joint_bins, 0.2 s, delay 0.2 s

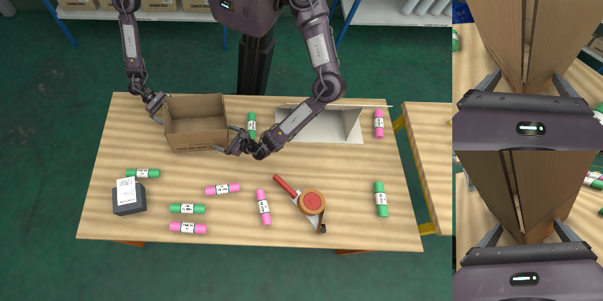R joints 61 44 -125 67 21 52 -122, 462 -144 75, 4 93 -37, 100 -4 0, 110. L joints 55 47 -109 72 -5 51 -143, 437 118 75, -4 -93 -38, -100 4 0, 110. Torso joints 845. Base. Camera 898 418 1153, -35 -21 -91, -51 86 -1

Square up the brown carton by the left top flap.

128 128 128 128 128 128 128 255 128 128 128 127 128 129 128 255 128 128 128 128
